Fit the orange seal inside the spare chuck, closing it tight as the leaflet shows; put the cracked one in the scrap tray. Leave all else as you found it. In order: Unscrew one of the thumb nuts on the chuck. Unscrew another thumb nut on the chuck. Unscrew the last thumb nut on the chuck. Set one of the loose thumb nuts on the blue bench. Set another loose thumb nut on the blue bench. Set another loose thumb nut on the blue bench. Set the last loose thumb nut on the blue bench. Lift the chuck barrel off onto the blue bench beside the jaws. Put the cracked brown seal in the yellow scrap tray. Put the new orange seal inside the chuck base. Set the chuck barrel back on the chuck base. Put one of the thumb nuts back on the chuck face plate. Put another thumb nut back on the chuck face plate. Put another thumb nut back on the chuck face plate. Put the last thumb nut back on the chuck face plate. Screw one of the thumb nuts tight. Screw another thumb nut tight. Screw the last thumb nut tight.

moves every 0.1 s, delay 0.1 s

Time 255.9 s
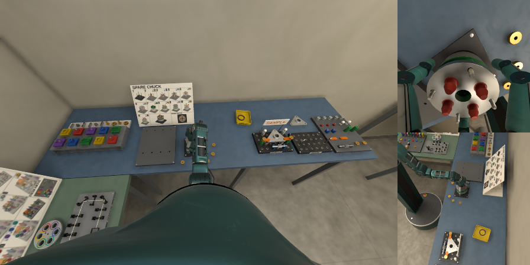C554 R495691366500600500551500414123t500430652i560535653m439535653e505634284 E508554

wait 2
R500499500
R500493500
R500486500
R500476500
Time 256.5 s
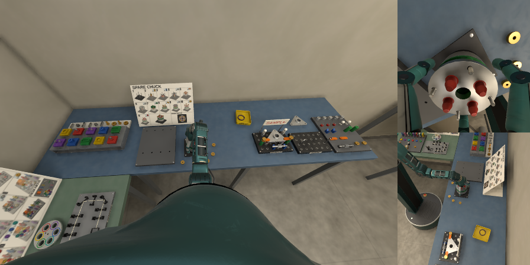C554 R495689366500600500551500414124t500430652i561535653m439535653e505634284 E508554

R500469500
R500466500
R499467500
R500474500
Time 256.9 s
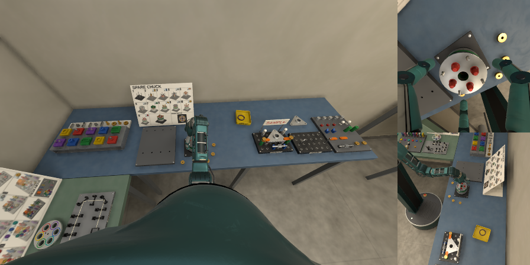C554 R495676366500600501551500414124t500430652i561535653m439535653e505633285 E508554

R500483500
R500492500
hold
hold
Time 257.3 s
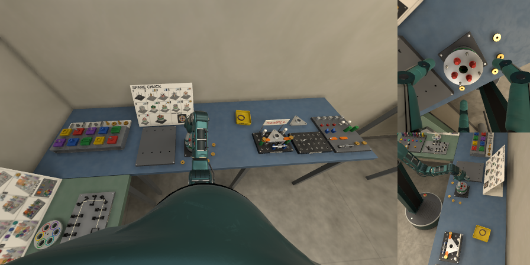C554 R495670365500600500551500414124t500430652i561535653m439535653e505632287 E508554

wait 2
R500500501
R500501502
hold
R500500500
hold
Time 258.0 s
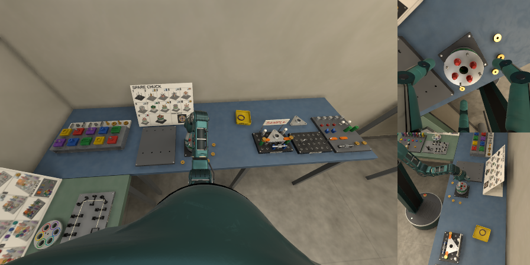C554 R495670366500600500551500414124t500430652i561535653m439535653e505632288 E508554

hold
R508500501500503500500t500507500i496498500m504498500
R517500502500506500500t500513500i491495500m509495500
R528500503500509500500t500512500i491495500m510494500
R537500504500512500500i491495500m510494500
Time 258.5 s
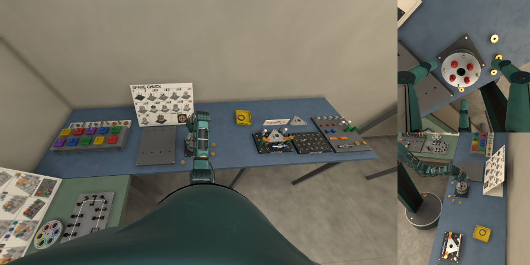C554 R498670366500600500548500412114t500436652i557533653m443533653e506632288 E508554

R542500504500514500500t500503500i491495500m510494500
R542500504500514500500t500503500i491495500m510494500
R542505505500513500500t500505500i490494500m510494500
R538512504500513500500t500507500i490494500m510494500
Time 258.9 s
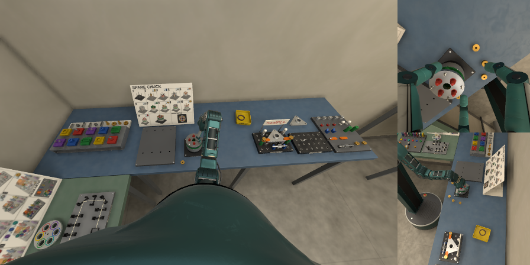C554 R515670368500600500530500405090t500444652i546526653m455526653e511631289 E508554

R528523503500511499500t500508500i490494500m510494500
R518533502501508499500t500511500i489494500m511494500
R508539501t500512500i489494500m511494500
R502538500t500512500i489494500m510494500
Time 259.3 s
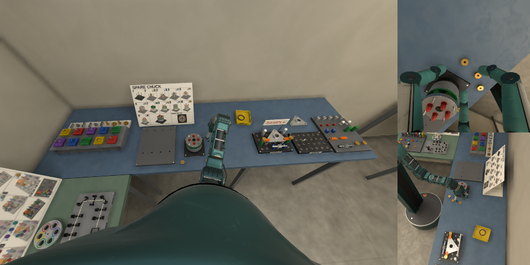C554 R528680370500600500514500401065t500454652i534520653m467519653e516631288 E508554

R499530500500500500500t500512500i495497500m505497500
R499520500t500512500i496497500m503498500
R500510500t500511497i484491494m515491494
Rt500501500i498499500m501499500
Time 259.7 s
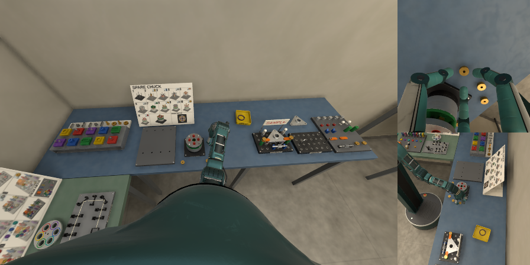C554 R528693370499600500513500401041t500470653i525514653m476514653e516631288 E508554

Rt500500501
Ri506504502
hold
R500505500t500501500
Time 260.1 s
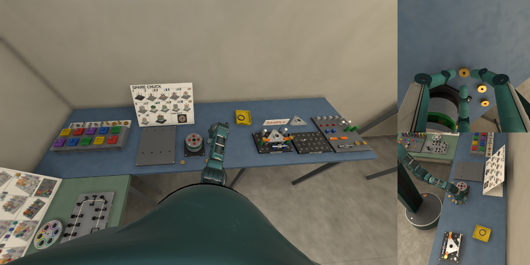C554 R528694370500600500513500401035t500473653i522513653m478512652e516631288 E508554

R500510500500500499500
R500513500
R499513500
R499512500
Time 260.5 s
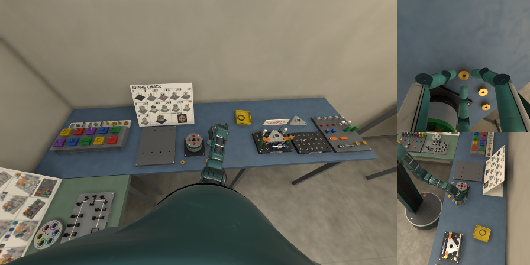C554 R529697370500600500513500401036t500474653i523513653m478513653e516631288 E508554

R500509500
R500505500
hold
hold
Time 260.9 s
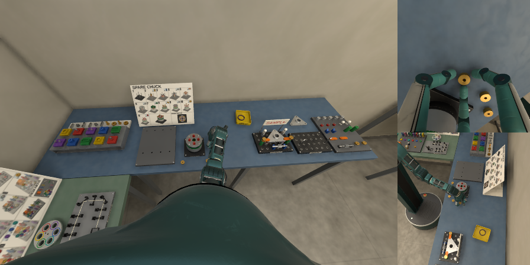C554 R528701370500600500513500401036t500474653i523513653m478513653e516630289 E508554

Rt500503500i497499500m503498500
Rt500506500i496497500m505497500
hold
Rt500506500i495497500m505497500
Rt500506500i495497500m505497500
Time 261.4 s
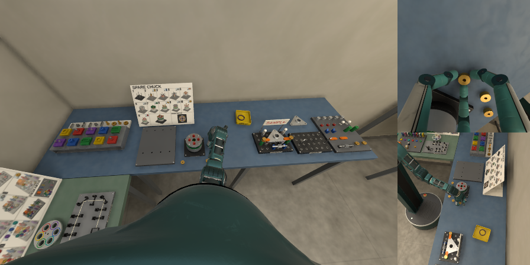C554 R528701370500600500513500401027t500479653i519511653m481511653e516630289 E508554

Rt500506500m505497500
R500499500t500503498i497498498m504498498
R501493500t500507496i490494495m510494494
R501484500t500512493i484491491m516491490
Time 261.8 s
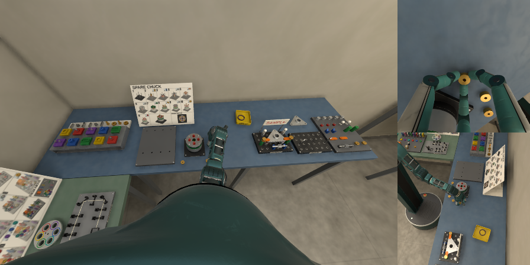C554 R528701370500600500513500401021t500482653i517510653m484509654e516630289 E508554

R500472500t500513493i483490490m517490490
R499462499
R499455499t500512494
R498453500i484491491
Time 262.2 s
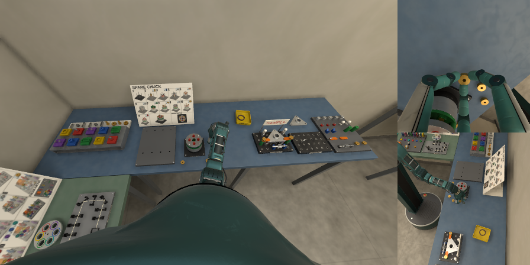C554 R528690370501600501513500401019t500483652i516509652m485509652e515631287 E508554

R491455502500498501500
R480462504499496501500
R466478506499493500500
R456491509500490500500
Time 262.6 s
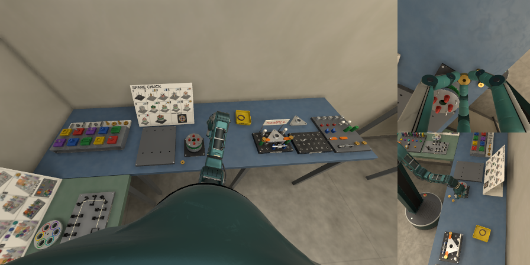C554 R524671370500600501516501401019t500483652i516509652m485509652e514630290 E508554

R454500508500490500500
R459504507500491500500
R473508505500494500500
R486510503500496500500
